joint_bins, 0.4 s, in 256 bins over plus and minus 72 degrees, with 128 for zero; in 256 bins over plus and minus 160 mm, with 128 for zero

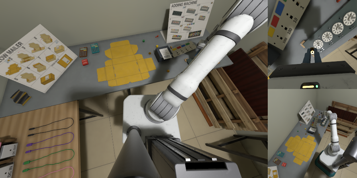R joints 41 43 87 1 51 -17, 515 -398 92, -1 1 -100, -41 -91 -1, 11. Torso joints 491. Base. Camera -20 149 696, 36 -1 -93, -1 -100 0

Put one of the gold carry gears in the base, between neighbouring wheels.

131 138 112 128 133 124 0 128 128 128 128
